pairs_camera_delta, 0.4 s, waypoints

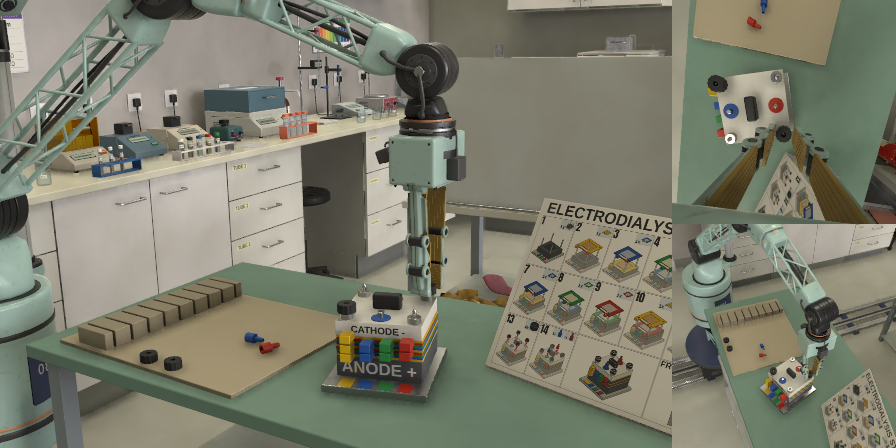R 151 88 1318, 3 97 24, 53 -21 82, 35. Base. Camera 1397, -3 -97 -23

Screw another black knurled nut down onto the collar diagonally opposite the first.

position x=+0 y=+0 z=+0 rotation rx=+0.6 ry=+22.3 rz=+5.4 grip=-11 | base forward=+0 left=+0 turn_left=+0.0
